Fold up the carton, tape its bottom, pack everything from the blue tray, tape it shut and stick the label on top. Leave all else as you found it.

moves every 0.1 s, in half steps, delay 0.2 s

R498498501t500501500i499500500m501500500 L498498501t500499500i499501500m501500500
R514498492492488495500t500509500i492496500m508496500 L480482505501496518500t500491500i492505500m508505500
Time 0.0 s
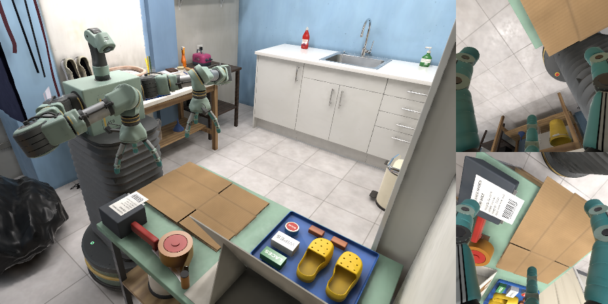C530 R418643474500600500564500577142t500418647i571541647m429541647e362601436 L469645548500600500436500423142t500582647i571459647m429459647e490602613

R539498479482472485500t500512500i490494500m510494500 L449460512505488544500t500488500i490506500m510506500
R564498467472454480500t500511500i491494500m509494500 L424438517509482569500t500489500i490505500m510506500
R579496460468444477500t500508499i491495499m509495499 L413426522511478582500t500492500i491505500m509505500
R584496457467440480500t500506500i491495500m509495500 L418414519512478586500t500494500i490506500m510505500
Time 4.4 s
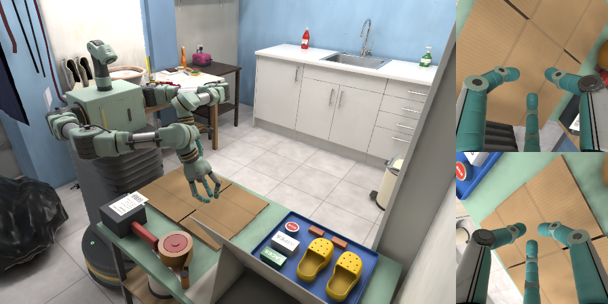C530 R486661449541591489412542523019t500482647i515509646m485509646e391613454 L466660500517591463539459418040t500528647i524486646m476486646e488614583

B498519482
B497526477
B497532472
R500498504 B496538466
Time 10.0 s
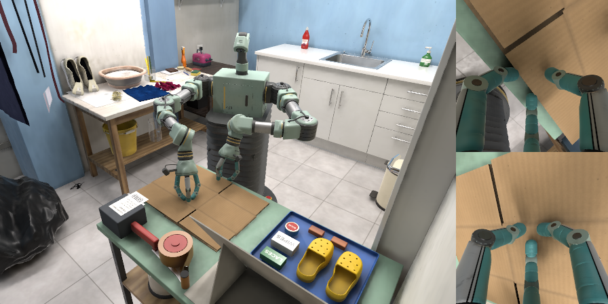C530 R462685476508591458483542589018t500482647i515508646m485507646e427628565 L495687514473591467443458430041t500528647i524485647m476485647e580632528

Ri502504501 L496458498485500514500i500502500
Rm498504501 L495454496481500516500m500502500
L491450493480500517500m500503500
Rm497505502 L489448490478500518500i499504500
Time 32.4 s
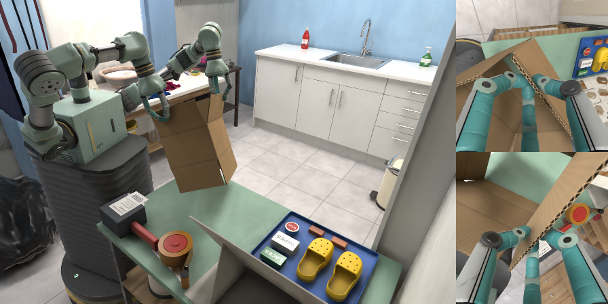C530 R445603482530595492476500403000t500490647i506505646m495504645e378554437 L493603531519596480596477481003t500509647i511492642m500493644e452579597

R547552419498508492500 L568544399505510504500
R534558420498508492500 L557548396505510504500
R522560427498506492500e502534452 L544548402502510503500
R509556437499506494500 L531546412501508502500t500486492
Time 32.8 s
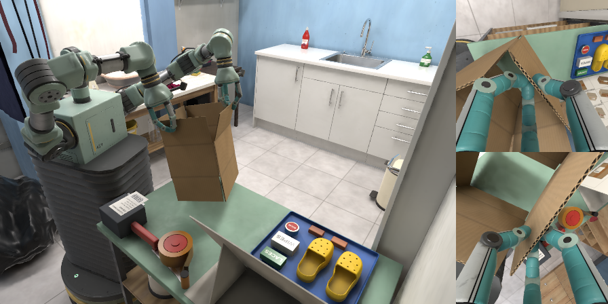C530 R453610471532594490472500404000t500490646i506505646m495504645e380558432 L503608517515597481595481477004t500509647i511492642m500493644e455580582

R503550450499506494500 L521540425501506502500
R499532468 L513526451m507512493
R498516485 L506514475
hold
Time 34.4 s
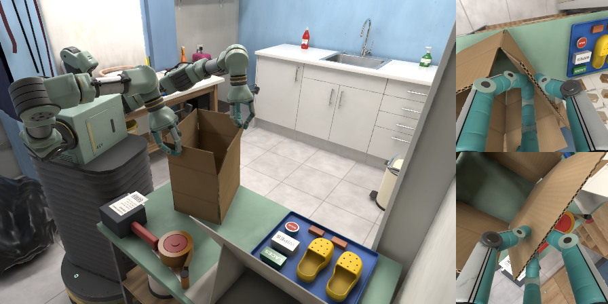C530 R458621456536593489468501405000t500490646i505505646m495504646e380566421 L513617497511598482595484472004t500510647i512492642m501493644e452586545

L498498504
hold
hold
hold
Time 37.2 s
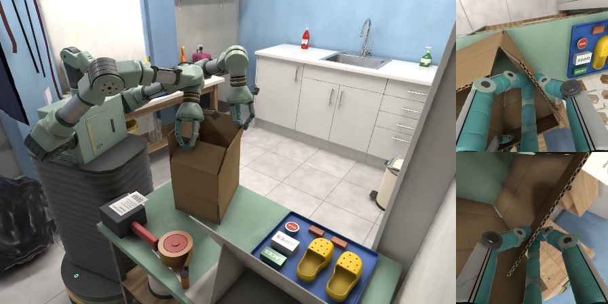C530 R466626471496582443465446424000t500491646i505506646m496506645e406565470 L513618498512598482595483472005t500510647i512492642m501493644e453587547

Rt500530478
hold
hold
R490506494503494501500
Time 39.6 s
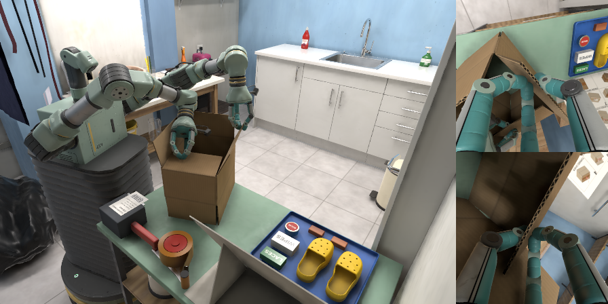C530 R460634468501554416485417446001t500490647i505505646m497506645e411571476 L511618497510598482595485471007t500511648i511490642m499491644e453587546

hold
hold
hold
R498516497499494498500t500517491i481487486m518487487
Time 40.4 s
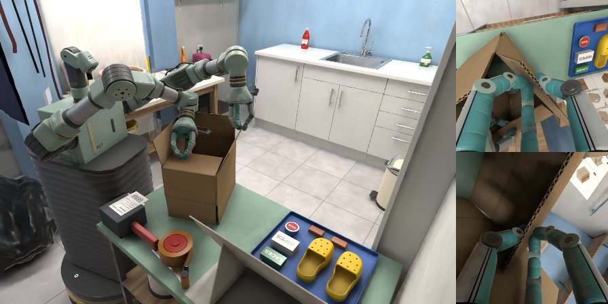C530 R461635469500554416487416447004t500489648i507507647m496508646e412572478 L512618497510598482595485471006t500511648i511491642m499492644e453587546

R505514501t500492499i507502499m492501500
R505510501498496497500t500486499i517506499m482505500
R505508501502496496500t500480500i527510499m473510500
R503504501512496493500t500482500i524510499m469512499
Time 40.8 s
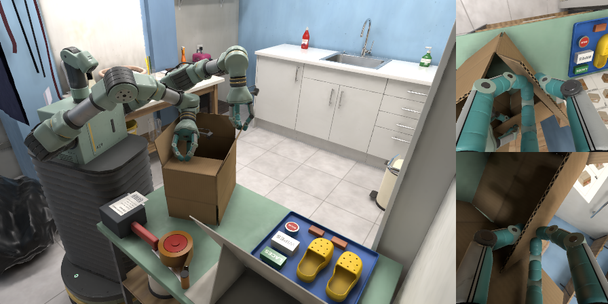C530 R462637469501554416486417446015t500482647i511510646m491512645e413574478 L512618497510598482595485472006t500511648i511491642m499492644e453587547

R503500501523496491500t500489500i512506500m472509498
R504496500531498489500i503502501m479504499
R503492501538498489500m486500499
R504492500546500487500i498500501m491496501
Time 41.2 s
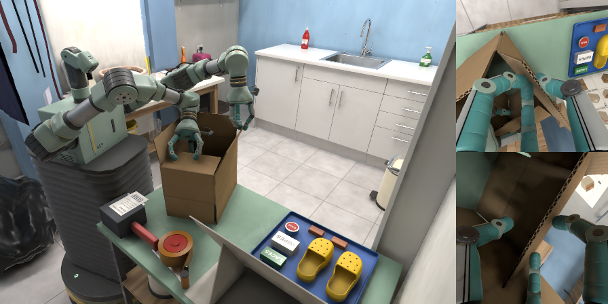C530 R464638470504560420485421440065t500463647i535519646m463526644e413574475 L512618497510598482595484472006t500511648i511491642m500492644e453587547

R503490501553500487500m494493501
R503490498570504489500i499500500m497491502
R501490497588508492500m500489503
R502492496603510493500m502486503e478568327
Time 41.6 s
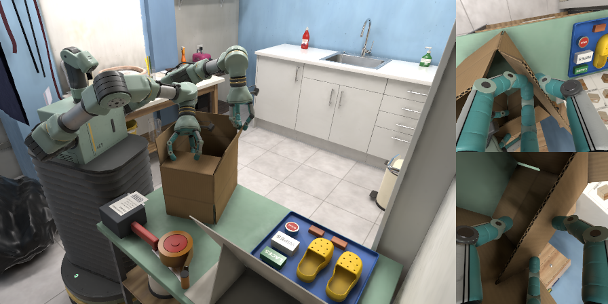C530 R465636471508578438481440422069t500462647i533519647m458530644e411573463 L512618497511598482595484471006t500510648i511491643m500492644e453587547

R504492491603508497500t500493500i506503500m496489502e477586337
R519494477577506505500t500484500i513507500m487494501
R530496461545504513500t500486500m485498500
R524496451505502516500m487502500
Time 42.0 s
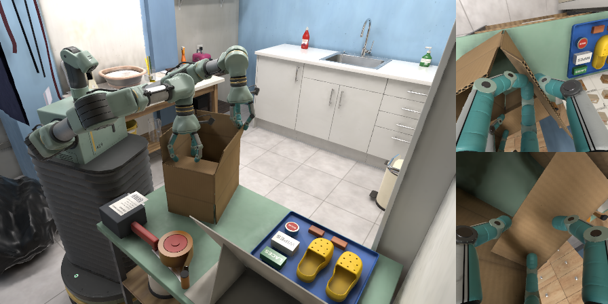C530 R466635472507599486476488404069t500458647i535521647m459521646e408580438 L513618497512598482595484472005t500510647i512492643m500492644e453587547

R508494447479500515500t500498500m492506500
R492490447467500510500m496508501
R486488450467500508500m502506500
R486488457477500504500t500503500m508504500
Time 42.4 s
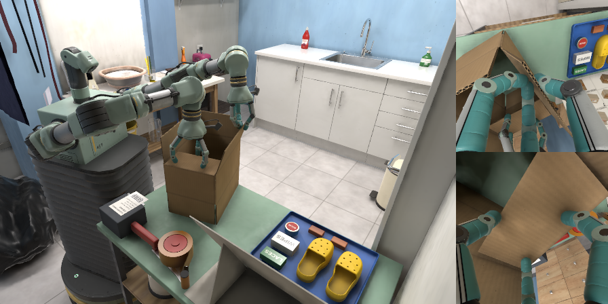C530 R469635464497600491476490403094t500445647i545526647m445521646e409583436 L513618497512598482595484472005t500510647i511492643m500493644e453587547

R488492461t500504500m508503500
R488498468502500499500t500505500m506501500
R489502469514500496500t500507500
R489510474530500492500t500506500i497499500m503499500
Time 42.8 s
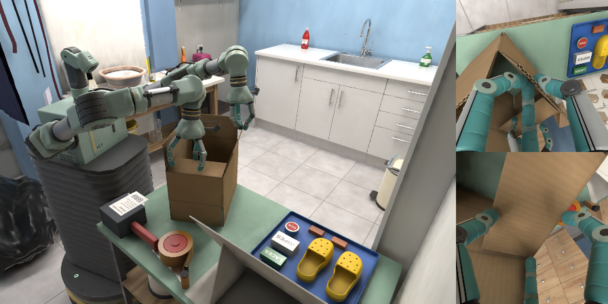C530 R468633457494598479476478405094t500442647i546526647m452526647e407579439 L513618497511598481595484472005t500510647i510491643m499493644e453587547

R491516477541500487500t500512500i489494499m510495499
R493524484551498479500t500518499i482490497m516491498
R494526490556498473500
R495538496561498469500t500499500i507504501m492505501
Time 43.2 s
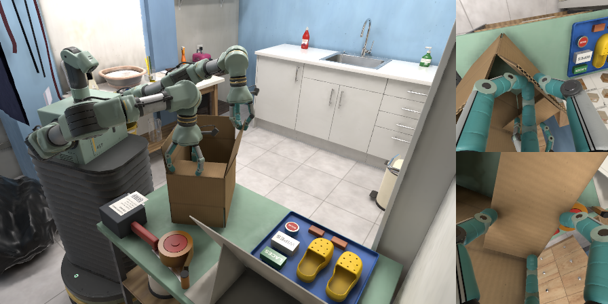C530 R467635454499600495476495403086t500441647i542524646m460524646e404583429 L512618497511598481595484472005t500510648i510490643m499492645e453587547

R502546499558498465500t500491501i516509502m486507503 Li495506496m510511491
R505550501544498472500i520512502m481508504
Ri518511501m478509505
Ri517514501m479512503
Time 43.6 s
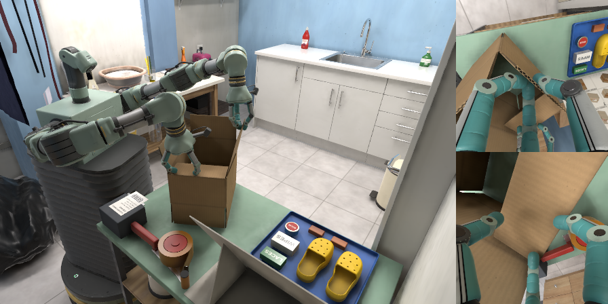C530 R466634453513596526480528406072t500448647i537520645m467521643e396593413 L512618497512598482594483472004t500510647i510491643m499493644e453587547

R499522498i516515501m483513501
Ri515515499m486512499
Ri513516499
Ri512517498m489512498
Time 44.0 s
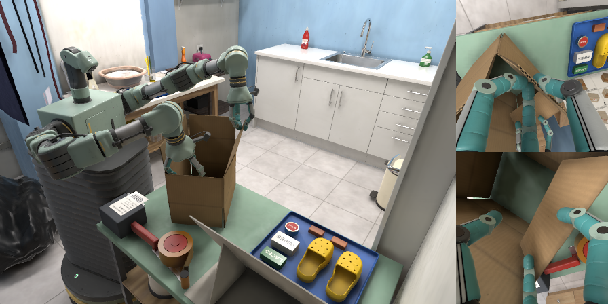C530 R467638455517593533483535408088t500447647i547519647m452521648e395600408 L512618497511598481595484472005t500510647i510490642m498492644e453587547

R498514492502504499500i511518498m491515498
R499500498489502504500i510519498m492516497
R504486507475498513500i510520498m491514497
R522480506457496521500i509520498m492514497 Lm512511491
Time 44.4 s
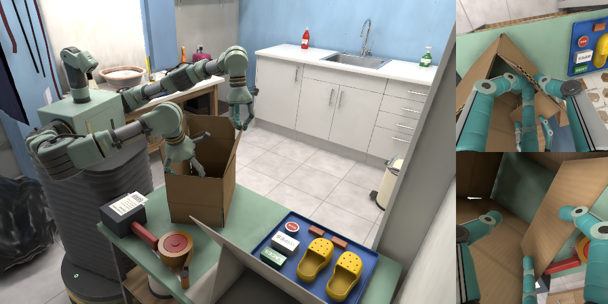C530 R467638455517593533483536408090t500447647i549520647m451522648e394600408 L512618497511598481594484471005t500510647i510490642m498492644e453587547

R541480503444496527500i507519498m494513497
R537478496434498525500i503516497
R523472491431502520500i501514498m499503499
R502472480443504513500i499511498m502500499
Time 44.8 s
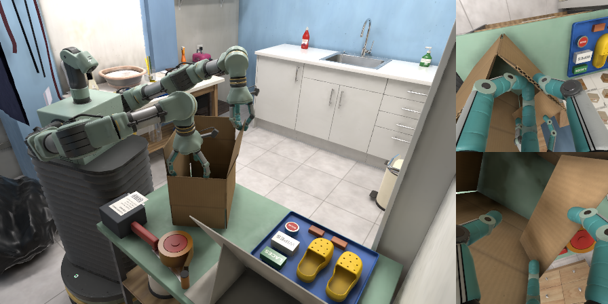C530 R471637455504599511484511402102t500447647i553530646m448536646e402591420 L512618496511598482595484472005t500510647i509490642m498493644e453587547

R494478474460504507500i496502500m504499500
R492484479479502503500i494488502m505492501
R495492487i494486502m505490502
Ri495489501m504491501
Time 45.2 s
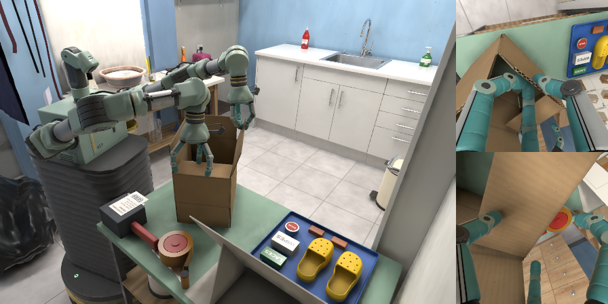C530 R472633451497598480483480403104t500447647i551540645m450537645e408581437 L513618498512598481595483472005t500510647i510490642m498493644e453587547

Lm512509491
hold
hold
hold
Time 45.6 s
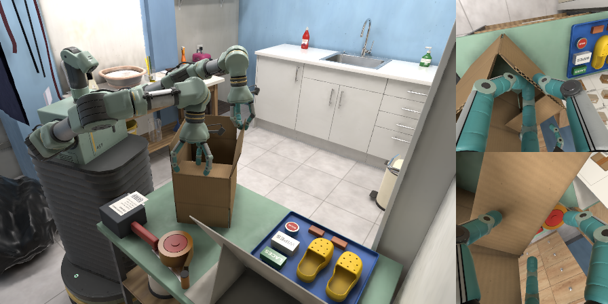C530 R472632450496597478483478404091t500447647i546527646m454527646e408580439 L513618497512598482595483472005t500510647i510490642m498493644e453587547

hold
hold
R497500502
hold
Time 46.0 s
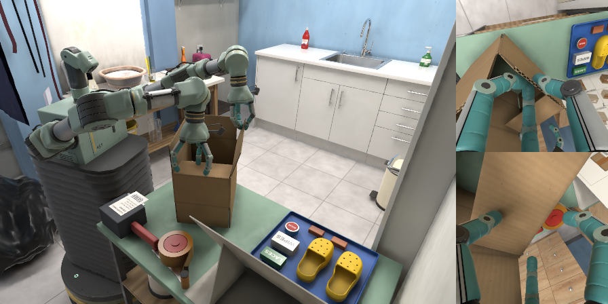C530 R472632450496597478483477404090t500447647i546527646m454527646e408580439 L513618497512598482595483472005t500510647i510490642m498493644e453587547

Lt499486492m513508491
R498498501
hold
hold
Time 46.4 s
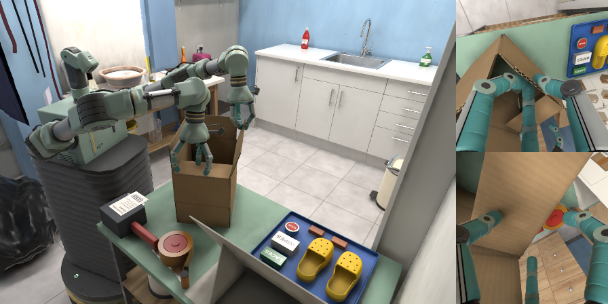C530 R472633450496597478483477404090t500447647i546527646m454527646e408580439 L513618497512598482595483472005t500510647i510490642m499493644e453587547

R501500495506494499500
R505504485513492499500
R505512481530492496500
R500518481544494492500
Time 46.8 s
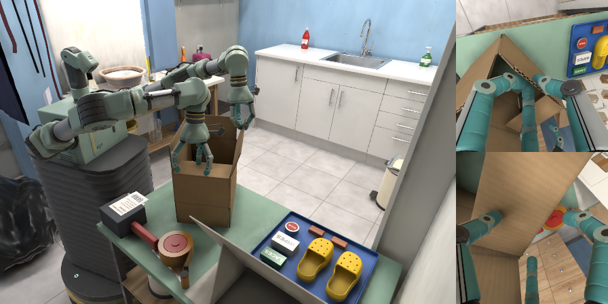C530 R473633450497598479485479403090t500447647i546527646m454527646e408580439 L513618497512598482595483472005t500510647i510490642m499493644e453587547

R497524488556496485500
R495528491562498479500
R496530498564498474500
R496528500559498474500
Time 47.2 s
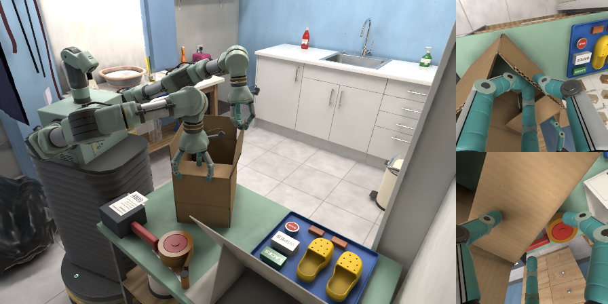C530 R474636448502600504488504401090t500447647i546527646m454527646e406586429 L513618497512598482595483472005t500510647i510490642m499493644e453587547

R488518512542502480500 L496500505
R481508523523508488500 L495500508t499487493i494506497m514507491
R472500535509516495500 L497500511
R468496540502518499500 L497500514
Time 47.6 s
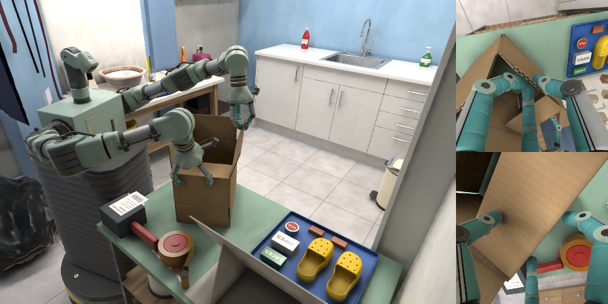C530 R473641449515593534490535407090t500447647i546527646m454527646e398599412 L513618497512598482595483472005t500510647i510490642m499493644e453587547

R469496542500520500500i500499500
R473498537500518500500 L496500509
R480498526 L497500507t499487493i492505496m513507491
Li494506496
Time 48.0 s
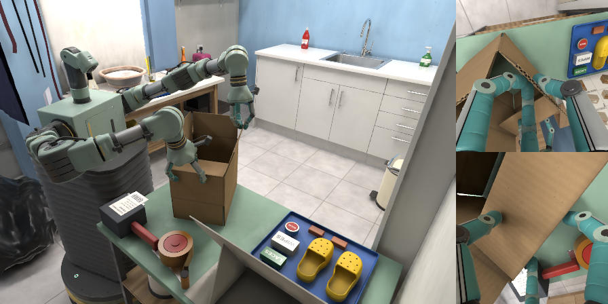C530 R468641455519592534481537409090t500447647i546527646m454527646e394601408 L513618498512598482595483472005t500510647i511491642m500492644e454587549

Rm500498501
hold
hold
hold
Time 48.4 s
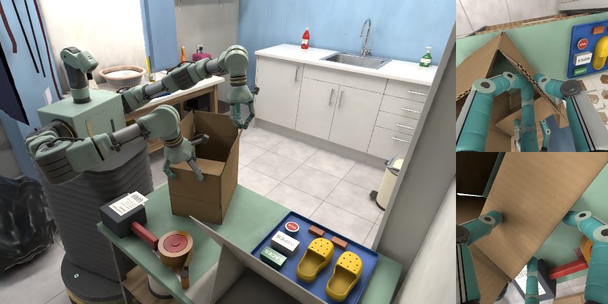C530 R467641457520592533478537410090t500447647i546527646m454527647e393602407 L513618499512598482595483472005t500509647i511491642m500492644e454587550

Rm501499500
R500498504
hold
hold
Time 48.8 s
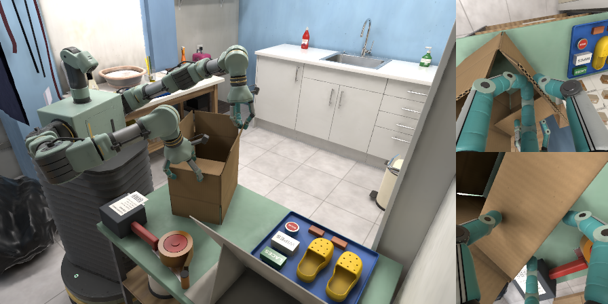C530 R467641457520592533478537410090t500447647i546527646m454527647e393602407 L513618499512598482595483472005t500509647i511491642m500492644e454587550

Rm501498499
hold
hold
Ri500499501 L496496505t500493497i497503499m506504496
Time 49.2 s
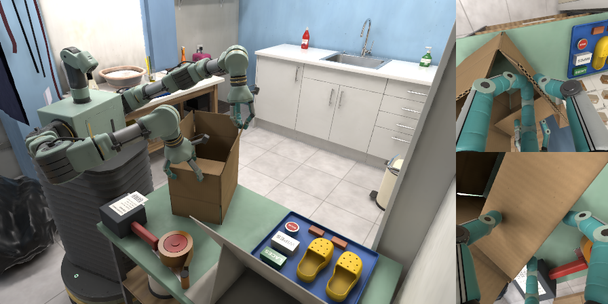C530 R467641457520592533478537410090t500447647i546527646m454527647e393601407 L513618499512598482595483472005t500509647i511491642m500492644e454587550

L496490505501500497500t500500501i499500500m501500500
L495472503502498487500t500502500i501499500m499499500
L492452502503494477500t500503499i502499500m497498500
Rm501500501 L485440509505492469500t500504499i503498500m497498500
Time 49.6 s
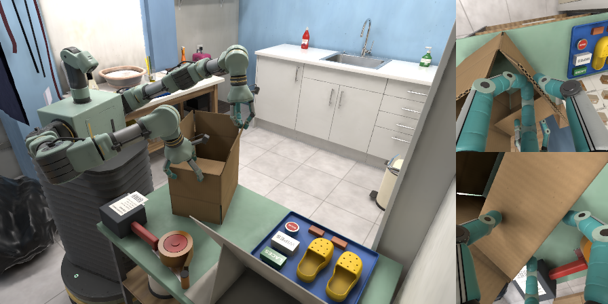C530 R467641457520592533478537410090t500447647i546527647m454526646e393602407 L513617499512598482594483472007t500510648i512490643m499492644e454586550

Rm500501501 L479440519504490467500t500511499i508496501m489496501
L472456531504492472500t500518500i518491503m480493502
L466472544502494480500t500523500i525488503m473490502
L461484551502494485500t500525500i528486503m471488502
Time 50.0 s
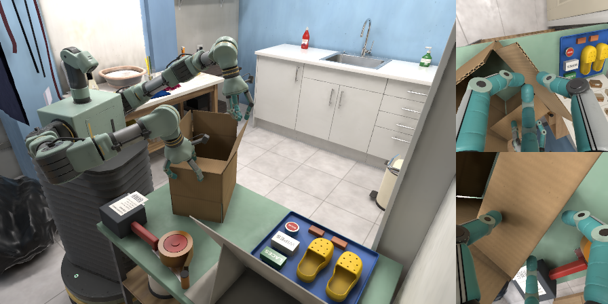C530 R467641457520592533478537410089t500447647i546526647m454526647e393602407 L512608500529595486592468475019t500518647i517487643m493489645e453581557

L457490556502496487500t500526499i528485501m472487500e509498581
L456492554502496487500t500526499i527485500m473487500
L458492551503496489500t500524499i523487499m476488499
L470494536t500515500i513493499m484492500
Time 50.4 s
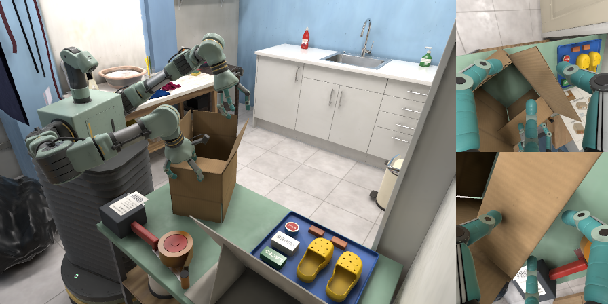C530 R467641457520592533478537410090t500447647i546526647m454526647e393602407 L506606508539591488589460478086t500550647i549471647m460476647e453577572

Li503498499
Li497502500
L497498502500500500500i495503500
Li496503500
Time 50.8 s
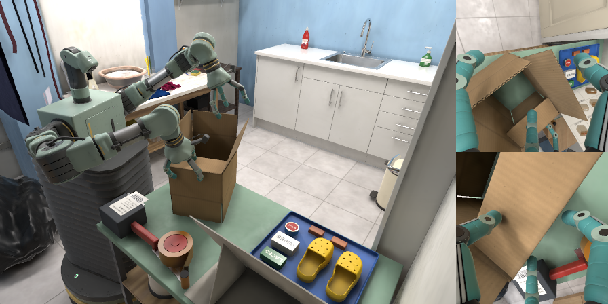C530 R467641457520592533478537410090t500447647i546526647m454526647e393602407 L501605514543590490587456479126t500569647i565462647m441466647e453577581

Li497502500
hold
L506506494500498500500
L522522478500496500500
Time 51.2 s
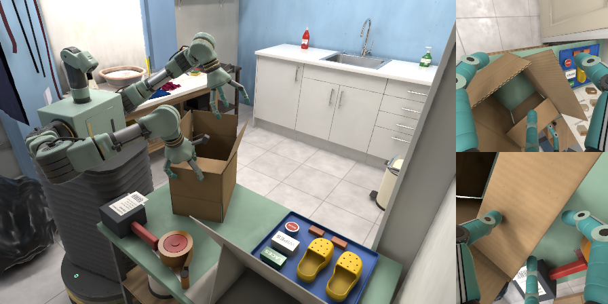C530 R467641457520592533478537410090t500447647i546526647m454526647e393602407 L501605514543590490587456479122t500569647i560465647m440466647e453577582

R498496501 L529540462500494500500
L527550451
L514544445
L499524443
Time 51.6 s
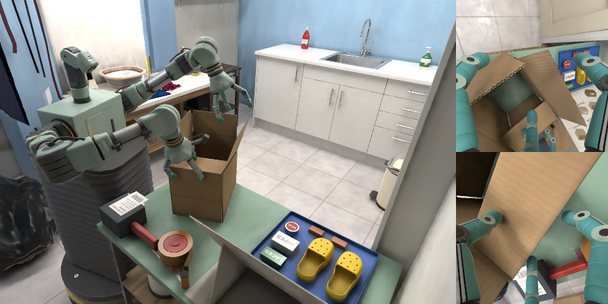C530 R467641457520592533478537410090t500447647i546526647m454526647e393602407 L505609510543590491588456481122t500569647i560465647m440466647e454579578

L490506443
L485500448
L486506453
L487512454
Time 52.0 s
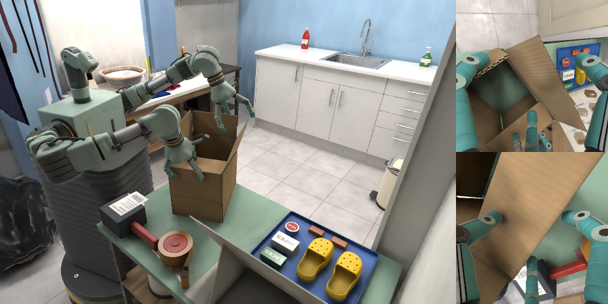C530 R467641457520592533478537410090t500447647i546526647m454527647e393601407 L506614500543590491588456481122t500569647i561466647m440466647e455581570

L487518454
Ri500500499m501498499 L487522454i494498501
L488530456i492499502
Rm501497499 L489536458i491498502
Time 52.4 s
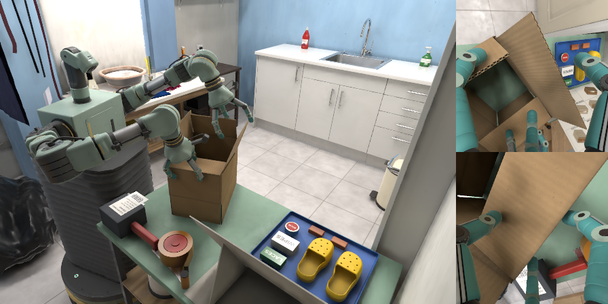C530 R467640457520592533478537410091t500447647i546527647m453528647e393601407 L504615493543590491588456481125t500569647i566467645m440466647e455582562

Rm501497500 L490544464i491498502
L493548469i490497502
L493550476
Rm502497500 L493552481i492498501
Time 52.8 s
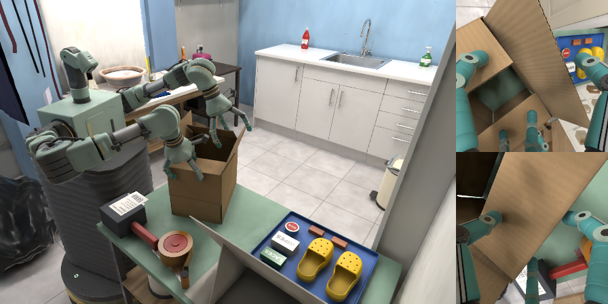C530 R467641457520592533478537410090t500447647i546527646m453527646e393601407 L502621486543590492588456481123t500569647i562466646m440466647e455585556

L495544487
L496536493
R490478480499498498500t500508499i492495500m508494500 L496524498i493499501
R476446440497494495500t500511499i489494500m511493500 Li494500501
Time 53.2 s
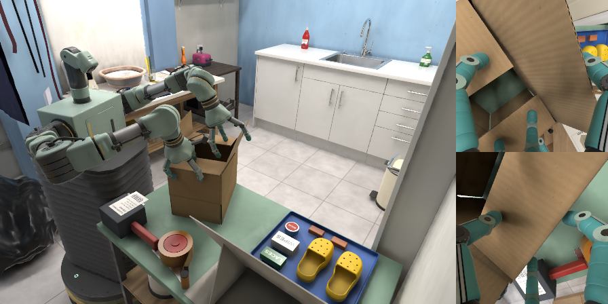C530 R467641457520592533478537410090t500447647i546527646m453527646e393601407 L502629483543590492588456481123t500571646i559464647m440466647e456589554

R449414410491478485500t500512500i489494500m511494500 Lt500496501
R416400401484456470500t500512500i490494500m511494500 Lt500495502i495502501
R391404418476436456500t500511500i490494500m510494500 Li496502501
R379414442471424447500t500512500i490494500m510494500 L497508502t500494502i496503501
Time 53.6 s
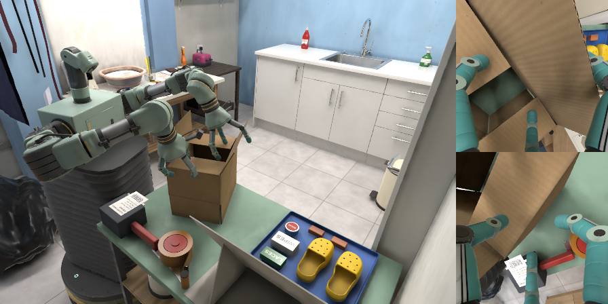C530 R463632447523592532486536408067t500458646i536521646m464521646e388598404 L502630482543590491588456481124t500572646i558463647m440466647e457590554

R377432478468418442500t500512500i490494500m510494500 Lt500494501i497503500
R380450518468416442500t500511500i490494500m510494500 Lt500494501i498503501
R388468557468414442500t500511500i490494500m510494500 Lt500494501i499502500
R397480589468416442500t500504499i495497499m505498499 Lt500494501i500501500
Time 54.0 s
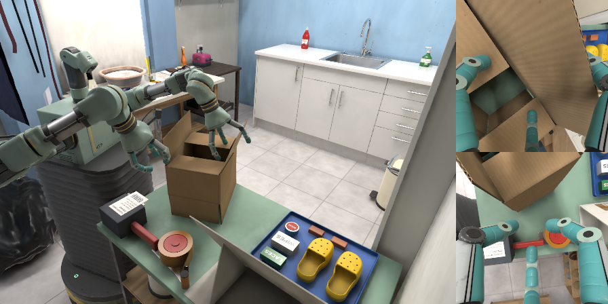C530 R443618438537588530535517408039t500473646i524514646m475514646e366596394 L501630482543590491588456481121t500570646i556466647m440466647e457590554

R430492616471422447500t500513495i483490492m517491492 Li501501500
R476502640476436456500t500502499i497498499m503499499
R524510658482448466500t500511496i486492493m514492493 Li502500500
R556514665486460473500t500496503i506503504m495502504 Li502500500
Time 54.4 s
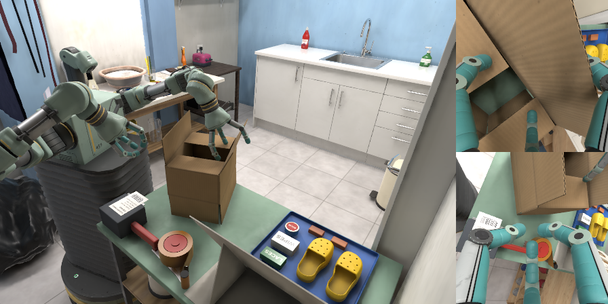C530 R428615452550579536573484434012t500485644i511507643m488507643e353600389 L501630482543590491588456481119t500568646i557467647m440466647e457591554

R555514639492470482500t500503499i495497498m504497498 Li503499500
R536508588t500494504i508505505m492504505 Lt500497501
Rt500496502 Lt500498501i503499500
Li503499500
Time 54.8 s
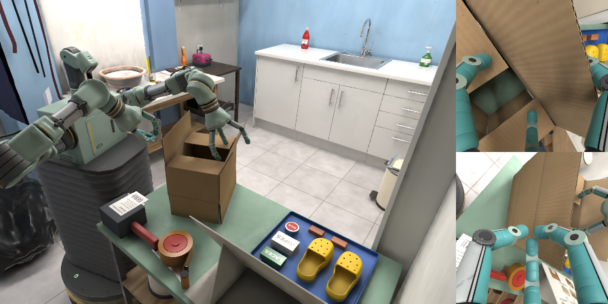C530 R436617477552575541583467454007t500486644i509505643m490506643e369596395 L502631482543590491588456481119t500567647i558467647m440466647e457591554

Li503498500
Lt500498501i503498500
R504498502
R527500495500502500500 Lt500499501
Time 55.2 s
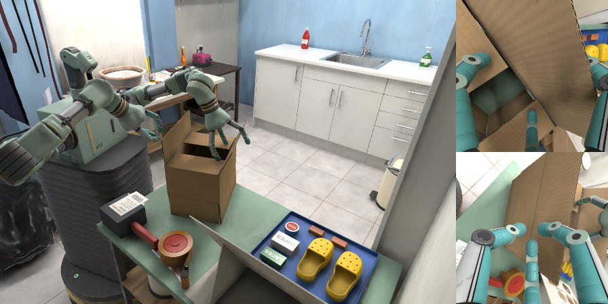C530 R437618479552574542583467455019t500482647i515509647m485509647e373595397 L501631482543590491588456481120t500568647i559467647m440466647e457591554

R551502488500504500500 Lt500499500
R564500486 Li503497499
R560496488500504500500
R552494490
